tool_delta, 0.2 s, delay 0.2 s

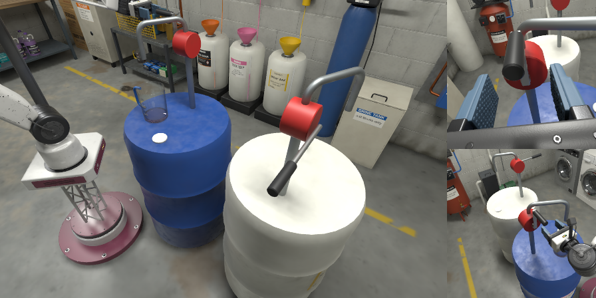R -319 309 1252, 82 5 -58, -58 0 -82, 60. Camera 1645, 0 68 74, 100 0 0

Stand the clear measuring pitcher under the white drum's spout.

R437560448504458499500
